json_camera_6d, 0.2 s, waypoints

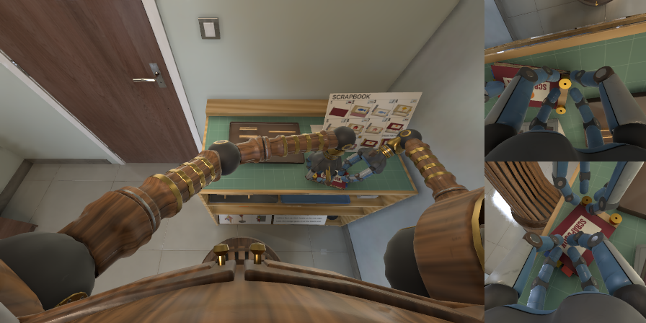R 482 66 890, -71 56 43, 17 -45 88, 17, tips 0 -18 179, 18 -1 179, 1 19 179, -20 -2 179. L 347 62 890, 1 50 86, -83 48 -27, 34, tips 0 26 179, 27 0 179, 0 -27 179, -27 0 179. Base. Camera 849, 0 -50 -87
{"right": {"position": [0.482, 0.066, 0.890], "rotation": [-0.684, -0.694, -0.227, 0.168, -0.452, 0.876], "gripper": 0.017, "thumb": [0.000, -0.018, 0.179], "index": [0.018, -0.001, 0.179], "middle": [0.001, 0.019, 0.179], "ring": [-0.020, -0.002, 0.179]}, "left": {"position": [0.347, 0.062, 0.890], "rotation": [0.556, 0.716, -0.422, -0.831, 0.483, -0.274], "gripper": 0.034, "thumb": [0.000, 0.026, 0.179], "index": [0.027, 0.000, 0.179], "middle": [0.000, -0.027, 0.179], "ring": [-0.027, 0.000, 0.179]}, "base": [0.000, 0.000, 0.000]}

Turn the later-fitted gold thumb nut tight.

{"right": {"position": [0.481, 0.070, 0.895], "rotation": [-0.683, -0.695, -0.224, 0.169, -0.449, 0.877], "gripper": 0.032, "thumb": [0.000, -0.018, 0.179], "index": [0.018, 0.000, 0.179], "middle": [-0.002, 0.033, 0.185], "ring": [-0.037, 0.003, 0.185]}, "left": {"position": [0.349, 0.061, 0.890], "rotation": [0.853, 0.453, -0.260, -0.523, 0.741, -0.421], "gripper": 0.034, "thumb": [0.000, 0.026, 0.179], "index": [0.028, 0.000, 0.179], "middle": [0.000, -0.028, 0.179], "ring": [-0.027, 0.000, 0.179]}, "base": [0.000, 0.000, 0.000]}
